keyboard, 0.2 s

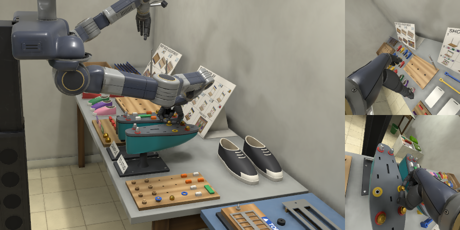R 20 599 1575, -5 100 1, -97 -5 25, 6, tips 17 31 107, 18 61 109, 7 43 74, -10 40 66, -21 39 59. L -115 325 2090, 0 100 0, -1 0 -100, 96, tips 15 12 123, 21 -106 124, 4 -106 125, -13 -107 122, -28 -104 102. Base. Camera 753, 2 33 94, 100 -6 0

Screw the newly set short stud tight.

R> e5 x6 thumb 1 6 -3 index 1 -7 -4 middle 0 0 -2 ring 0 1 -2 little 1 0 -2
